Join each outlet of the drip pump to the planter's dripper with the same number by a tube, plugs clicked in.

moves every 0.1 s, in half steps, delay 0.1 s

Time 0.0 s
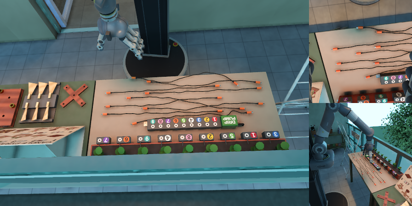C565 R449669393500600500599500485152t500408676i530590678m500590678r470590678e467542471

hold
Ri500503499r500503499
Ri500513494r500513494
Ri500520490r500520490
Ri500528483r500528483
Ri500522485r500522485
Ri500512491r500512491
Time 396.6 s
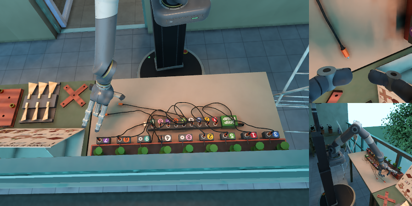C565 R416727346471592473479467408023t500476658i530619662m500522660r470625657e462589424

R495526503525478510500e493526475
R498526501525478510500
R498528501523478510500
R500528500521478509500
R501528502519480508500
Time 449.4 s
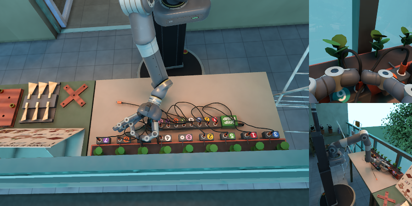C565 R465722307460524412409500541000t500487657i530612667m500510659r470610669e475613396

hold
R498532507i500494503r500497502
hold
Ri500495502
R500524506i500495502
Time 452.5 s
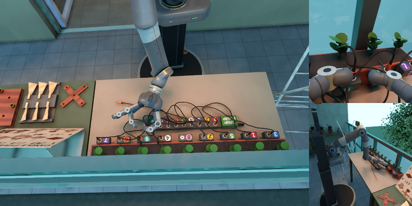C565 R467715318462532413408484535022t500476658i530623658m500522660r470624657e479600403

R491476535528488522500
R485482537528488520500
R480486536530488519500
R477490537530490519500
R477492537531490517500
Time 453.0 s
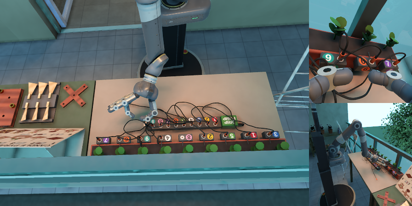C565 R462710328464547420410459516022t500476658i530623658m500522660r470624657e485585414

R476496535531488515500
R472498534531488515500
R470500535531488515500
R472500534533488514500
R472502534532488512500
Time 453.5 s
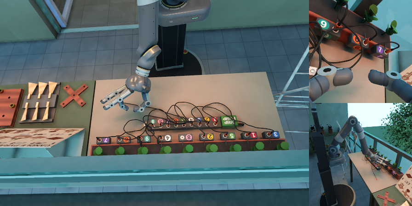C565 R456710337465562430416445494022t500476658i530623658m500522660r470624657e490576423

R469504533532486512500
R469504533532486510500
R469504533532486510500
R470506535534484510500
R469506533533484508500
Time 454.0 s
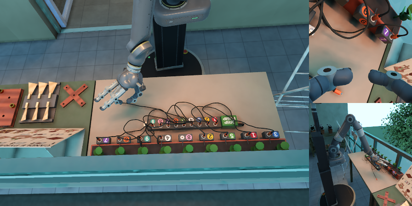C565 R447712348465579449427443462022t500476658i530623658m500522660r470624657e495572427

R469508533531484507500
R471512532531482507500
R473516530531480507500
R472522528531480507500
R476528527530480505500
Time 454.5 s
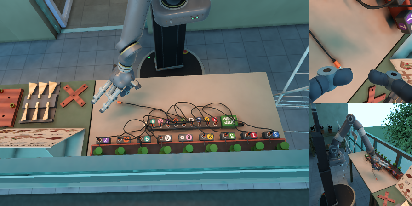C565 R439715358468589468440454434022t500476658i530623658m500522660r470624657e499573425

R479530524530480505500
R481534522528480505500
R486538516528478503500
R488540511528476503500
R493542506526476504500
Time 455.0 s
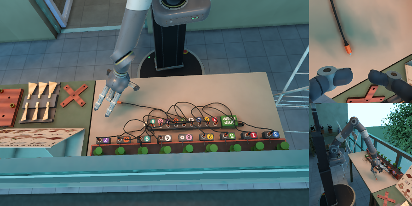C565 R433725364469594487458474413022t500476658i530623658m500522660r470624657e498580416

R497544503526476506500
R499544502526476506500
R500540500521478503500
R500536500517482502500
R500530500511488501500
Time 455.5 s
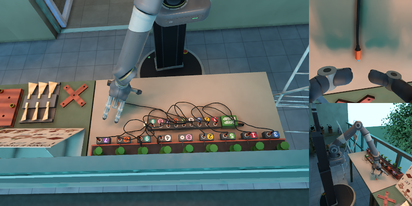C565 R433736365467594501478493403022t500476658i530623658m500522660r470624657e498591405

R502522499504494501500
R500510500
hold
hold
hold
R500508500
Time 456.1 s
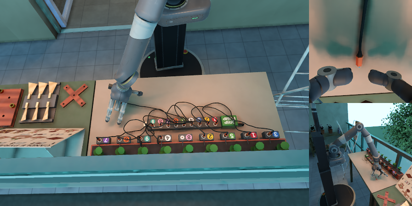C565 R433741365466594504484498401022t500476658i530623658m500522660r470624657e499595401

R499518498500502500500
R499526498
R501530498500502500500
R500528500
R500522500498502501500
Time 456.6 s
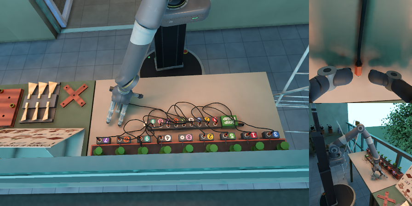C565 R433747365466594505483499402022t500476658i530623658m500522660r470624657e498599398

R500516500
R502510499
Ri500498501
Ri500498501
Ri500498502
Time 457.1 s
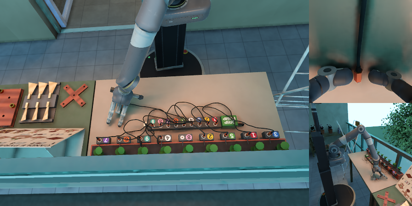C565 R433749364466594503482497402022t500476657i530624658m500522660r470624657e498601397

R500506500i500497502
Rt500503500i500502498m500496500
R500504500t500504501m500495500
R500502500m500495500
Rt500503501i500499501m500495500
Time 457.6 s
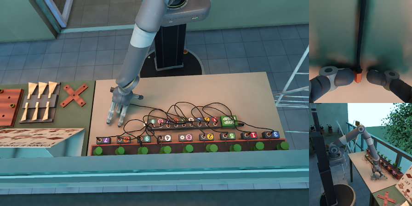C565 R433749365466594503482497402016t500479657i530626656m500519660r470624657e497601397

Rt500503500m500495500
Rt500503500m500495500
Rt500503500m500495500
Rt500501499m500496498
R502500499t500507496i500493506m500486492r500494505
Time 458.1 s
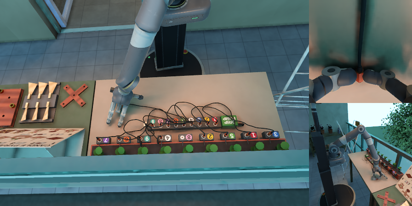C565 R433749365466594504482497402008t500482658i530626656m500513661r470624657e497602397

R502496499t500513492m500478485r500493506
R502490499t500515491i500493506m500477484r500493506
R504482501t500517490i500492506m500475483r500492506
R507474502502502499500t500515492i500492506m500477485r500492506
R514464505500506500500t500511494i500492506m500482489r500492506
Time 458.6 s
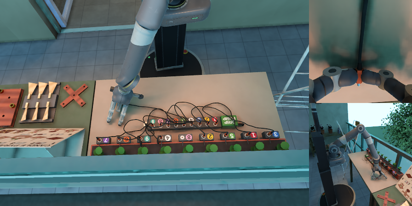C565 R433746364466594504482497402003t500484657i530617663m500511659r470615665e498600398

R520452507498514499500t500508496i500492505m500486492r500492505
R528446511493524496500t500506497i500492505m500488493r500492505
R533444514491530496500t500507496i500492505m500487492r500492505
R535444514489532497500i500492505r500492505
R535446514489534497500t500509495i500492505m500484490r500494503
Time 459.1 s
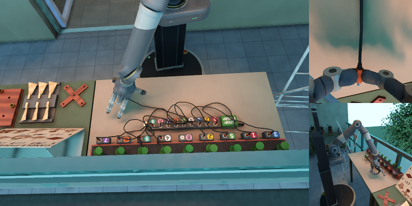C565 R440732367469595504462492408004t500484657i530606671m500511660r470604672e504589405

R535450514487534497500t500511494i500491504m500482488r500497501
R532452512487532499500t500513493m500479486r500499500
R532454512487532499500t500514491i500495502m500477484r500497501
R534456510485532500500t500515491m500474482
R535458507484530502500r500496501
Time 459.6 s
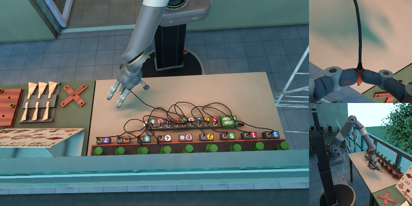C565 R450718371472596500435481426003t500484657i530595676m500511660r470597675e512578417

R536460505482530503500t500515490
R537464501482530503500
R538466496480528503500
R541468491478526504500
R543470489476526504500
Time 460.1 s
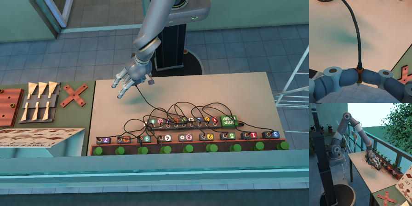C565 R460708371468594491418468452003t500484657i530594676m500511660r470594676e524571429

R542474485476524504500
R541478483474522505500
R540482479472522505500
R542484477472520505500
R539488475470516504500
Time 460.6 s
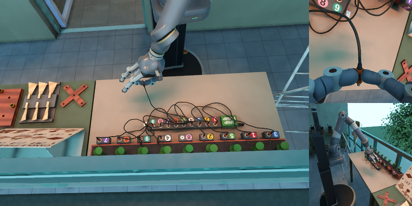C565 R472701366461589475412456482003t500484657i530594676m500511660r470594676e538569438

R539488473468514502500
R536488472468512502500
R537490466466510503500
R537490461465510499500
R537490459464508497500
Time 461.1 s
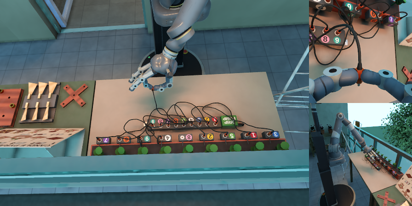C565 R483697357455577454412453508003t500484657i530594676m500511660r470594676e555574444

R534492464466506496500
R535492466466504496500
R532492473464502495500
R531492484464502495500
R527492491465502493500e516514500
